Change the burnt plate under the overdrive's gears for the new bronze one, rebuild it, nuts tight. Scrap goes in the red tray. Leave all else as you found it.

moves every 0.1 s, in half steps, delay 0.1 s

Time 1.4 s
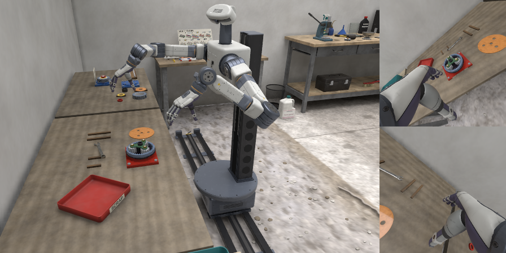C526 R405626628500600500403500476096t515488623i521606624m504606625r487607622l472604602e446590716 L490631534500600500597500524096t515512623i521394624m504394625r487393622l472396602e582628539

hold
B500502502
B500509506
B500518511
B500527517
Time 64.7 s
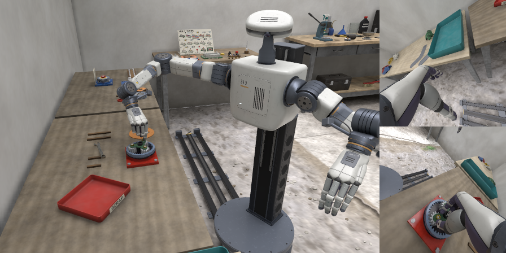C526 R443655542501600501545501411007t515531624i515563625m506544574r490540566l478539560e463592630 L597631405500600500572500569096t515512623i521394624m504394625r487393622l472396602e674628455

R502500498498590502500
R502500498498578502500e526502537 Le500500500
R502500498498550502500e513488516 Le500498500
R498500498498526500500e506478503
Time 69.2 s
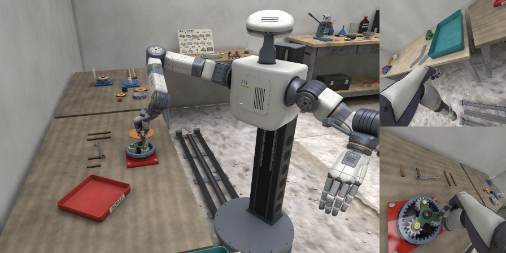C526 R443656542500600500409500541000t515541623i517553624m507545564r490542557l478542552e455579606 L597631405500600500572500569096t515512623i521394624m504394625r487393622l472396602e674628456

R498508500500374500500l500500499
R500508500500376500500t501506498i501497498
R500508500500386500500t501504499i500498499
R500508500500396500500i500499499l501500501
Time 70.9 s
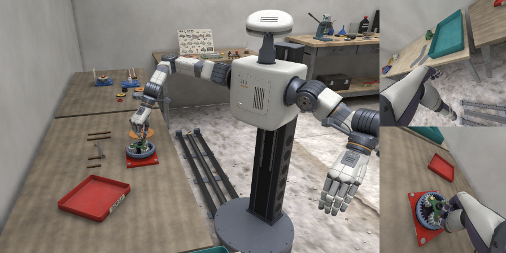C526 R443656542500600500441500419002t515535624i516560625m507544568r490542561l479539556e471594643 L597631405500600500572500569096t515512623i521394624m504394625r487393622l472396602e674628456

R500496500500590500500t500498500m500500505r500500502
R500498498500604500500r500500502
R500498498500618500500r500500502
R500498498502626500500r500500502
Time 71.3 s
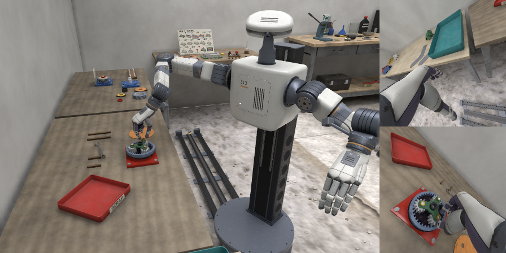C526 R443655542500600500405500469008t515531624i515563626m507543574r490541564l478539559e466592635 L597631405500600500572500569096t515512623i521394624m504394625r487393622l472396602e674628455

R500498498502630500500
R500500498502628500500r500499501
R502502500502630498500r500499501e472476380
R502500500502630498500e484454390
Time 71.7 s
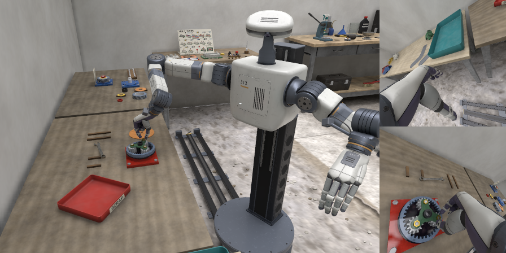C526 R443655542500600499415500552007t515531624i515563626m507543575r490541565l478539559e455589612 L597631404500600500572500569096t515512623i521394624m504394625r487393622l472396602e674628455

R502496500502630500500e494448406
R502498498502630500500e498474429
R500498498500630498500
R498498500500630498500
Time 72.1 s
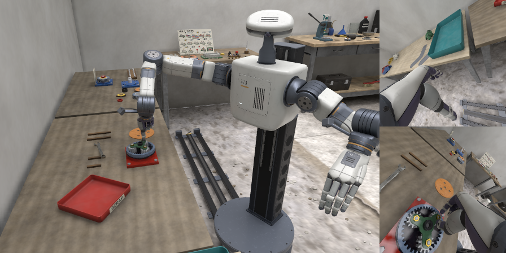C526 R444655541499600500487500599007t515531624i515563626m507543575r490540566l478539559e453582594 L597631404500600500572500569096t515512623i521394624m504394625r487393622l472396602e674628455

R498500500500628498500e498516500
R500500500500628500500
R500500500500628500500
R500500500500626500500
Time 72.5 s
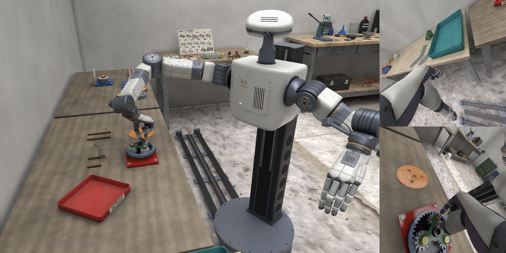C526 R444655541500600500568500573007t515531624i515563626m507543575r490540566l478539559e453585592 L597631404500600500572500569096t515512623i521394624m504394625r487393622l472396602e674628455

R498500502500628500500
R500500502500628500500
R500498502498628502500
R500498502498628502500
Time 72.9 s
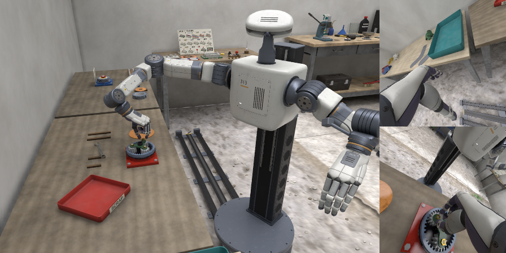C526 R443655541500600501600500495007t515531624i515563626m507543575r490540566l478539559e454588605 L597631404500600500572500569096t515512623i521394624m504394625r487393622l472396602e674628456

R500498502498628502500
R500500502500626500500
R502500500500620502500
R502500500498614502500
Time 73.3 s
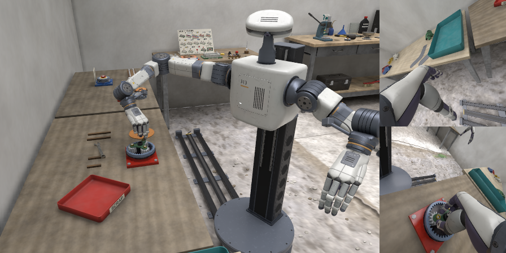C526 R443655542501600501561501420007t515531624i515563626m507543575r490540566l478539559e461591626 L597631405500600500572500569096t515512623i521394624m504394625r487393622l472396602e674628456

R502500500498602502500
R502500500498592502500
R502500498498574502500e523500532 Le500502500
R501500496498548500500
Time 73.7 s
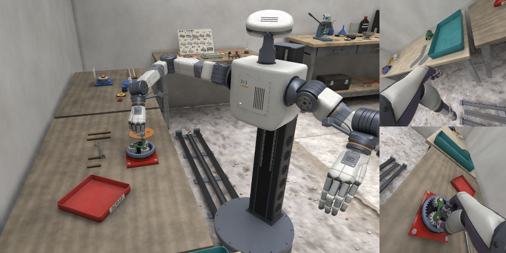C526 R443655542500600501497501400007t515531624i515563626m507543575r490540566l478539559e469594640 L597631405500600500572500569096t515512623i521394624m504394625r487393622l472396602e674628456

R498500498498524500500e504478503 Le500500500
R497502504500510500500
R497500504500504500500e504482503
Re500490500
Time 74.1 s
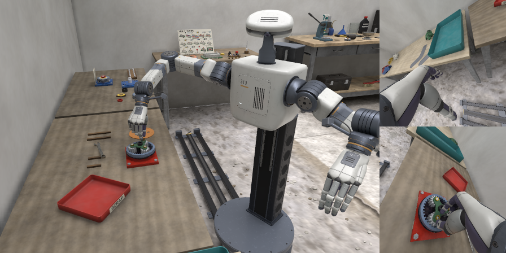C526 R443655542500600499481499402007t515531624i515563626m507543575r490540566l478539559e471591642 L597631404500600500572500569096t515512623i521394624m504394625r487393622l472396602e674628456

hold
hold
hold
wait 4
Rt500504500i501494500
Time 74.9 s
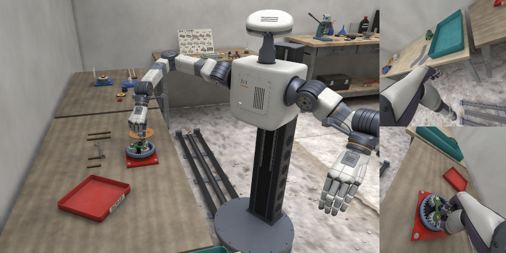C526 R443655542501600500480500402007t515531624i515563626m507543575r490540566l478539559e471590642 L597631405500600500572500569096t515512623i521394624m504394625r487393622l472396602e674628456

R500502500500500502500
R502504500t500504500i501494499
R502506500t500504500
R500506500t500499500
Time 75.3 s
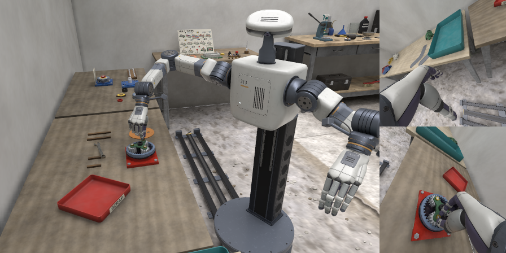C526 R443655542500600499480499402000t515535624i516556625m507543575r490540566l478539559e471590642 L597631405500600500572500569096t515512623i521394624m504394625r487393622l472396602e674628456

R500508500502496500500t500503499i500495499m500500498r500500499
R500508498502476500500t501507497i501491497m500500497r500500497l501500497
R500508498502454500500t501508497m500500497e485496481
R502510500502432500500m500500497r500500497e478504472
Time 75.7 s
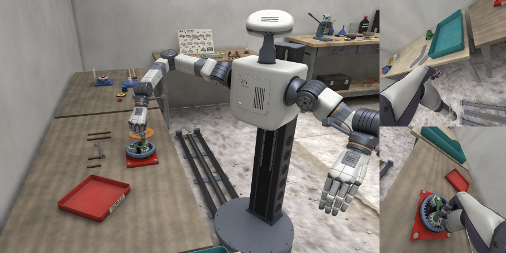C526 R443656541499600500490500400000t516539623i517552624m507543572r490540564l479539558e470589641 L597631404500600500572500569096t515512623i521394624m504394625r487393622l472396602e674628456

R502508502500418498500t500504499i501494498m500500497r500500497l501500498e472510463
R504508503500406498500m500500497l500500498e463502443
R504508503502392498500m500500497r500500497l500500498
R504508503502380498500m500500497l500500498
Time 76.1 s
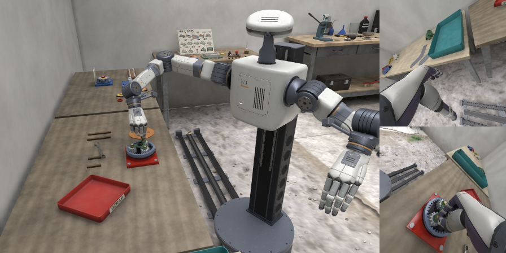C526 R443656541499600500544500410000t515540622i517552624m507544569r490540561l479540555e465590634 L597631404500600500572500569096t515512623i521394624m504394625r487393622l472396602e674628455

R502508502502374498500m500500497r500501497l500501498
R501508504500374498500m500500497l500501498
R501508504502374498500m500500497
R499508504502372500500m500501498r499501498l500501499e475490394
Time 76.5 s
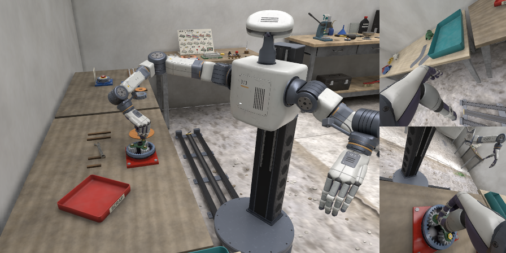C526 R444656541499600499596500474000t515540623i517551624m507544565r490541558l479540552e457588615 L597631404500600500572500569096t515512623i521394624m504394625r487393622l472396602e674628455

R499508504502374500500m500501498l500501499e484488406
R497508506502374500500r500501499e492478417
R497508506502374500500r500502499e497478435
R495508503502376500500e500480451
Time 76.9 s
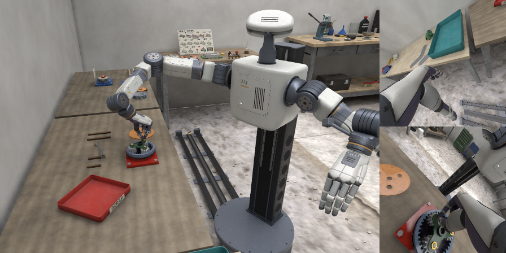C526 R444656541499600499583501555000t515540623i517551624m507545563r490542556l478541551e453585597 L597631405500600500572500569096t515512623i521394624m504394625r487393622l472396602e674628456

R495508503502374500500e501482468
R493508503502374500500
R494508501502374500500
R494508499502372500500
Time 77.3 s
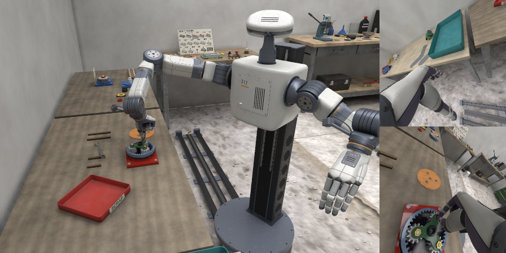C526 R444656542500600499514501599000t515540623i517551624m507545563r490543556l478542551e453581591 L597631405500600500572500569096t515512623i521394624m504394625r487393622l472396602e674628455

R494508499502372500500
R494508499500374500500
R496508497500374500500
R499508496500374498500
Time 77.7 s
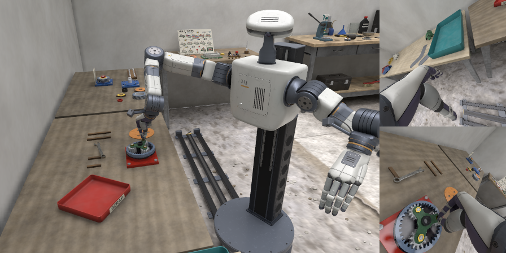C526 R443656542500600500434500576000t515540623i517551624m507545563r490543556l478542551e454578597 L597631405500600500572500569096t515512623i521394624m504394625r487393622l472396602e674628455

R499508496500372498500e521542617
R499508496500374498500e532558635
R500508498500374500500e546556636
R502508498500376500500e555544627
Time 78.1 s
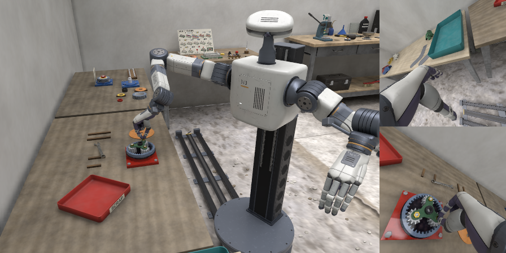C526 R443656542500600500400500501000t515539623i517551624m507545563r490543556l478542551e458584618 L597631405500600500572500569096t515512623i521394624m504394625r487393622l472396602e674628455

R502508498500386500500
R504508499498396500500
R504508501498408500500
R504508501498424500500
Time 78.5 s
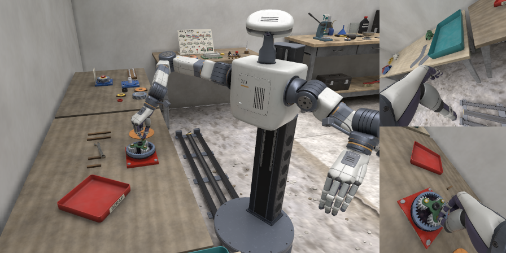C526 R443656541499600500427500432000t515539623i517551624m507545563r490543556l478542551e468591638 L597631405500600500572500569096t515512623i521394624m504394625r487393622l472396602e674628456

R502508502500448500500
R502508502
R502508502500492498500
hold
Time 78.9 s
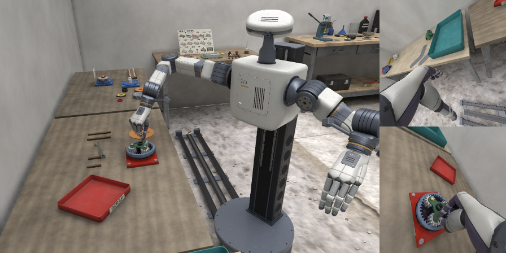C526 R443656541499600500450499413000t515539623i517551624m507545563r490543556l478542551e471594643 L597631404500600500572500569096t515512623i521394624m504394625r487393622l472396602e674628456

hold
R502506502502524498500i501495498
R504502503502548498500t500501500i500500499m500500502r500498502l500500501
R502500502502576500500t500495501i499507501m500499507r500499503l501498505
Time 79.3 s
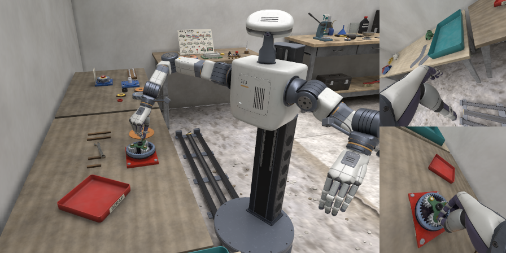C526 R443656541500600500443500418000t515540623i517551624m507545563r490543556l478542551e471594643 L597631405500600500572500569096t515512623i521394624m504394625r487393622l472396602e674628456

R502496502500592500500t500491502i499510502m500498508r500498506l500499505e469498456 Le502500500
R500496500500604500500i499510502m499499508l500499504
R500498498500614500500
R500498498500622502500i499502500r500500502l500500502e441476382
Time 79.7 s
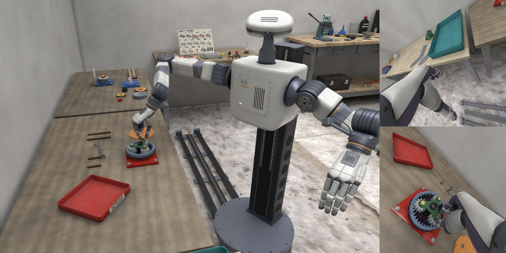C526 R443655542501600500406501467006t515532624i516562626m506543572r490541562l478540556e466593635 L597631405500600500572500569096t515512623i521394624m504394625r487393622l472396602e674628455

R500500498500626502500m500500501r500500502
R500500500502624502500m500500501r500500502l501500502e459480373
R500502498502624500500r500500502e470482381
R500500498502622498500r500500502e482464391
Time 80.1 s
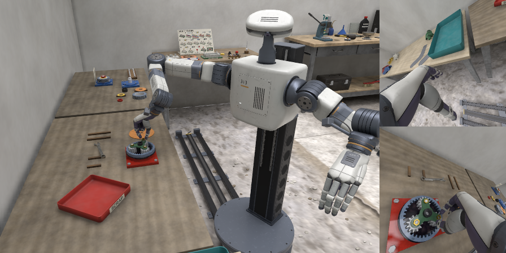C526 R443655542500600499413500549007t515531625i515563626m506543574r490541564l478540558e456589613 L597631404500600500572500569096t515512623i521394624m504394625r487393622l472396602e674628456

R502500498502622498500l500499501e492454405
R500498500502622500500r500499501e498460429
R500498500500624500500
R500500500500622500500e498508475
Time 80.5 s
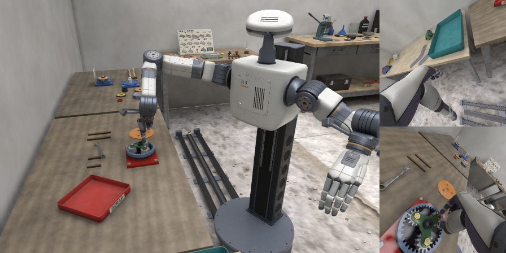C526 R444655542499600500477500597007t515531625i515563626m506543574r490540566l478539560e453582594 L597631404500600500572500569096t515512623i521394624m504394625r487393622l472396602e674628456

R500502500500624498500
R498502500500622500500
R498500500498622500500
R500502500498622500500e501516543
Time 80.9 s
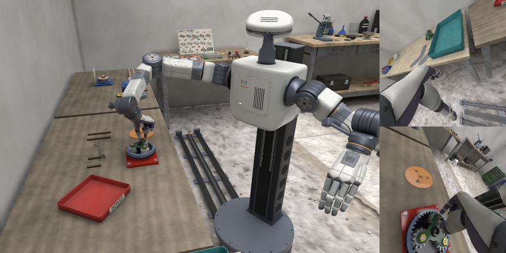C526 R443655541499600500558500582007t515531625i515563626m506543574r490540566l478539560e453585591 L597631404500600500572500569096t515512623i521394624m504394625r487393622l472396602e674628455

R500506502500620500500
R500510502500606500500
R500510502500586500500
R500506500498554500500
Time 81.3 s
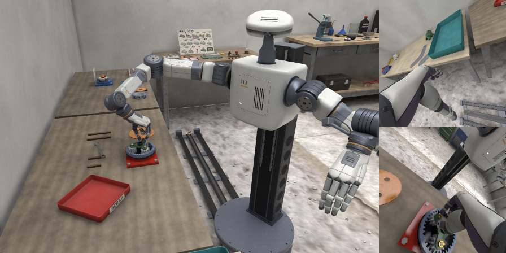C526 R443657541500600501598500518007t515531625i515563626m506543574r490540566l478539560e453588601 L597631405500600500572500569096t515512623i521394624m504394625r487393622l472396602e674628456

R500504500
R500502498500506500500
R500502500500500500500
hold
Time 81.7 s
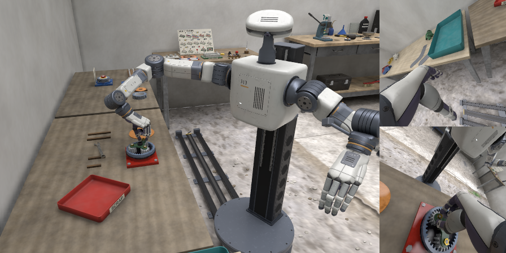C526 R443657541500600500600500501007t515531625i515563626m506543574r490540566l478539560e454589606 L597631405500600500572500569096t515512623i521394624m504394625r487393622l472396602e674628456

Rt500506500i501494500
hold
Rt500504500i501496500
R500500500t500504498i501495498m500500499l501500499
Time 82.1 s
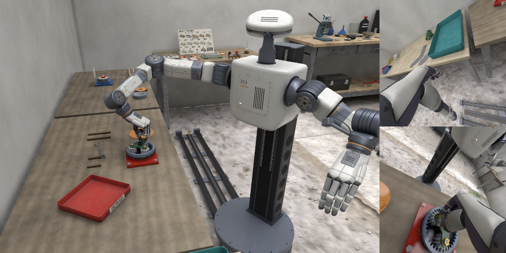C526 R443657541500600500600500501003t515534625i516560626m506543574r490540566l478539560e454589606 L597631405500600500572500569096t515512623i521394624m504394625r487393622l472396602e674628456

Rt500508496i501491496m500500497r500500497l501500497
hold
Rt500509497i501491497m500500497r500500497l501500497
Rt501509498m500500497r500500497l501501497
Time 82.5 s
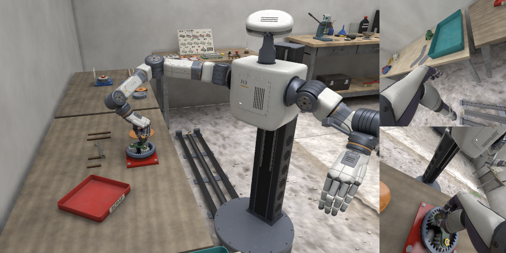C526 R443658542500600500600500501002t515535624i516559625m506544572r490540563l479539557e454589606 L597631405500600500572500569096t515512623i521394624m504394625r487393622l472396602e674628456

R500498500500496500500m500500497
R500498500500478500500m500500497r500500497l500500498
R502498500500456500500m500500497r500500497l500500498
R502498500500428500500
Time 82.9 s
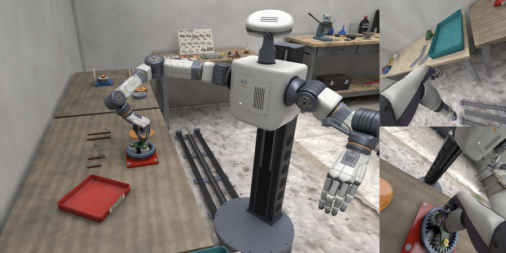C526 R443657542500600500599500511001t515535624i516559625m506544568r490540560l479540554e454589605 L597631405500600500572500569096t515512623i521394624m504394625r487393622l472396602e674628456

R502498500500408500500m500500497r500501498l500501498
R502498500500396500500t501506498i501494498m500500497
R502498500502396500500t501503499i501497499m500501498r499502500l500501500e499484459
R500498502502398500500t501504499m500500501
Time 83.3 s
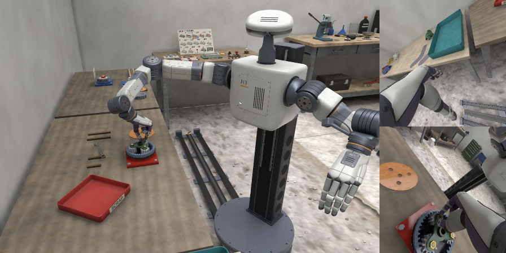C526 R444657542500600499575500567002t515534624i516559625m506544565r490540558l479540552e453589596 L597631404500600500572500569096t515512623i521394624m504394625r487393622l472396602e674628456

R500498500500396500500i500497499m500500502r500501501l500500502e503464472
R500498502500396500500r500500502
R500498502500398500500i500495499m500500501r500500501e504468499
R500500502500398500500t500504499i501496499
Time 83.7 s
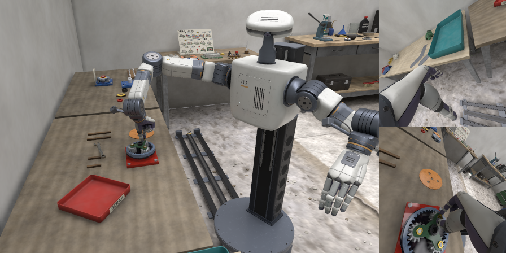C526 R444657542500600500513500599003t516534624i516559625m506544566r490541559l478541554e453583591 L597631404500600500572500569096t515512623i521394624m504394625r487393622l472396602e674628456

R498500500500398500500t500506499i501495499
R498500500500396500500t500507498i501494498
R498500500500396500500t500508498m500500499r500501499l500500499
R498498500500396502500t501508497i501492497m500500498r500501498l500501498
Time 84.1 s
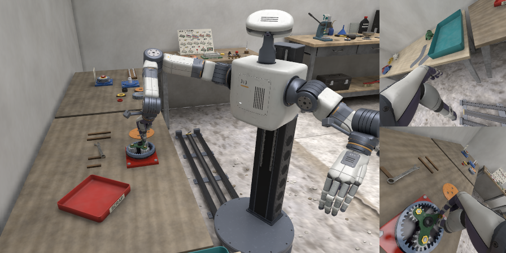C526 R443657542500600500445500583002t515534625i516559625m506544566r490542559l478541554e454580595 L597631404500600500572500569096t515512623i521394624m504394625r487393622l472396602e674628456

R498498500500396502500t501509497m500501497r500501498
R500500500500396500500t501510497r500501498e518524596
R498498500500398500500l500500499e525542606
R498498500500398500500t501508497i501494498m500500499
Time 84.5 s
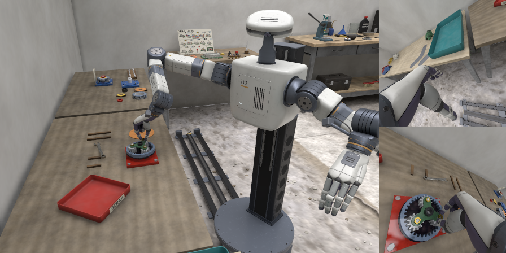C526 R443657542500600500404500527002t515535624i516558625m506545564r490543557l478542552e456581610 L597631405500600500572500569096t515512623i521394624m504394625r487393622l472396602e674628456

R498498500500396500500t501507498
R500500500500396502500t501508497l501500500e550544608
R500500500498400502500t502509497i501493498
R500500502498418500500t502510497r500500499
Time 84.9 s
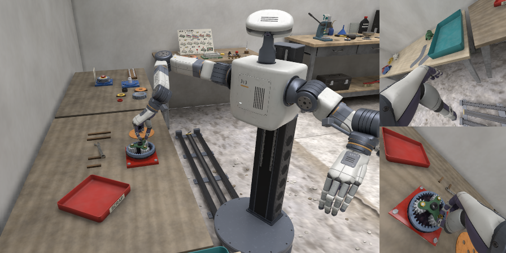C526 R443657542500600501409500458002t515535624i516558625m506545563r490543557l478541551e464589631 L597631405500600500572500569096t515512623i521394624m504394625r487393622l472396602e674628456

R498498500498440500500t502509498i501492498
R500500500500468500500
R500500500t501506498
R500498500t501503499i501495498m500500501r500500501
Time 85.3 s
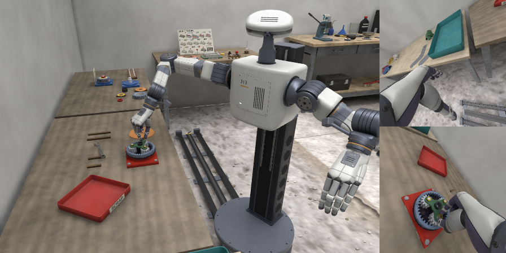C526 R443657542499600500430500429002t515535624i516559625m506545563r490543556l478541551e470594641 L597631405500600500572500569096t515512623i521394624m504394625r487393622l472396602e674628456

Rt501503499i500497499m500499502r500499502l500500501
R500496500m500499503r500499503l500499502
R500494500m500499503
R500490500l501499502
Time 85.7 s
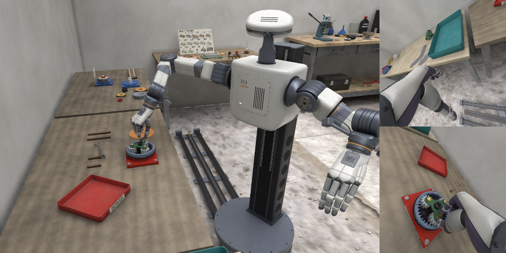C526 R443656542499600500430500429002t516534624i516559625m506544565r490542559l478541553e470594641 L597631405500600500572500569096t515512623i521394624m504394625r487393622l472396602e674628456

R500488500
hold
hold
hold
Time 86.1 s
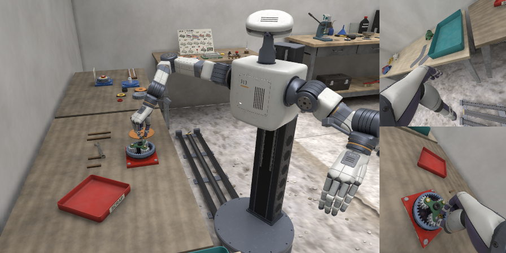C526 R443654542499600500430500429002t516534624i516559625m506544567r490542559l479540554e470593641 L597631405500600500572500569096t515512623i521394624m504394625r487393622l472396602e674628456

Rt500503499i500497499m500500501
Rt500501500i500499500m500500501
Rt500499500i500501500m500500499
Rt500497500i500502500m500500499
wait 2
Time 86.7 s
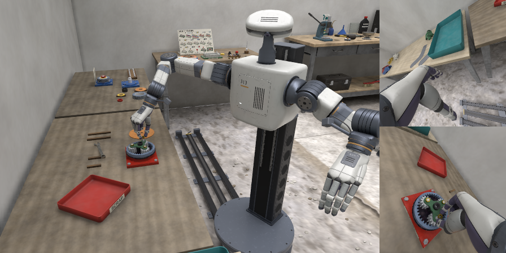C526 R443654542499600500430500429005t515533624i516561625m507544566r490542559l479540554e470593641 L597631405500600500572500569096t515512623i521394624m504394625r487393622l472396602e674628456

Ri500502500m500500502r500500502l500500502
Rm500500505l500499503
Rl500498503
Rm500500505r500500502l500499503
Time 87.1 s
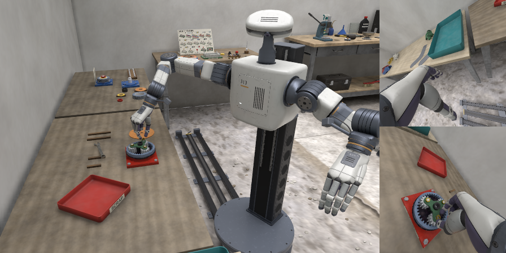C526 R443654542499600500430500429006t515532624i516563625m507543570r490542561l479539556e470593641 L597631405500600500572500569096t515512623i521394624m504394625r487393622l472396602e674628456

Rm500500502
Rm500500502r500500502
Rm500500502r500500502l501500501
hold
Rr500499501
hold
